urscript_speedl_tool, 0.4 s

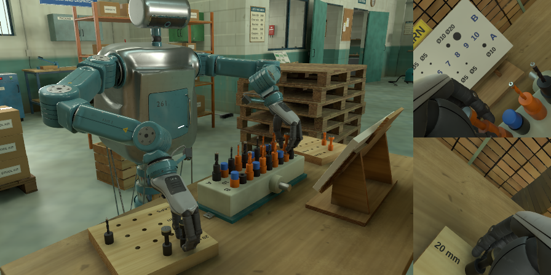R -54 390 589, -1 100 0, 52 0 -85, 29, tips 15 25 124, 24 69 126, 6 68 125. L 244 312 971, 0 100 0, -72 0 69, 9, tips 15 -35 124, 24 -60 125, 5 -58 124. Base. Camera 1238, -1 28 96, 100 2 0

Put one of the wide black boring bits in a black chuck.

speedl(in_tool([0.000, 0.001, 0.000, 0.00, 0.00, 0.00]), a=5) # right
rq_move(215) # right
set_thumb([0.000, 0.019, 0.000]) # right
set_index([0.001, -0.019, -0.002]) # right
set_middle([0.000, -0.017, 0.000]) # right
speedl(in_tool([0.000, 0.001, 0.046, 0.00, 0.00, 0.00]), a=5) # left
rq_move(255) # left
set_thumb([0.000, 0.000, 0.000]) # left
set_index([0.000, 0.000, 0.000]) # left
set_middle([0.000, 0.000, 0.000]) # left
set_base([0.000, 0.000, 0.000])
